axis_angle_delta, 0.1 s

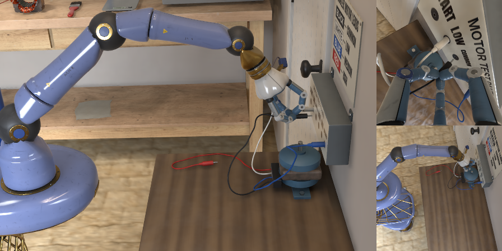R 776 44 187, 56 -7 -82, 37 -87 34, 2, tips 0 -9 133, 8 4 129, -7 7 134. Base. Camera 592 -1232 885, -6 87 -49, 100 4 -6

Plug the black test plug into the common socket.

position: 0.4 0.0 0.0; rotation: -0.92 0.34 -0.21 0.4; gripper: 0.0; thumb: 0.0 0.5 -0.3; index: 0.0 0.0 0.0; middle: 0.6 -0.6 -0.5
base: 0.0 0.0 0.0
